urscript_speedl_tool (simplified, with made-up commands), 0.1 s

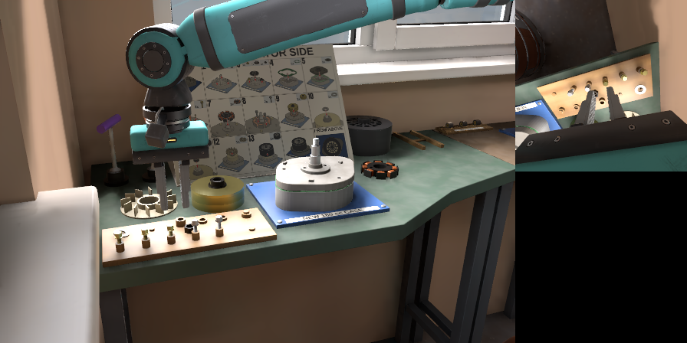R -133 312 680, 0 100 0, -97 0 -23, 22. Base. Camera 396, 0 36 93, 100 1 0

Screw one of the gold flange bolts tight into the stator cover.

speedl(in_tool([0.000, 0.000, 0.000, 0.00, 0.00, 0.00]), a=5)
rq_move(205)
set_base([0.000, 0.000, 0.00])
